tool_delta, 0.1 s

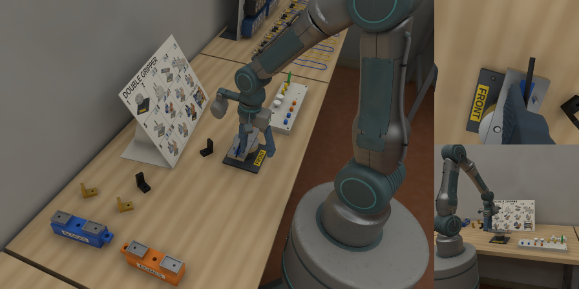R 108 724 793, 0 100 1, -92 0 40, 72. Base. Camera 1695, 2 67 74, 100 -3 0

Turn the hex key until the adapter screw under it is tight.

R506512500500501500500 B500500500
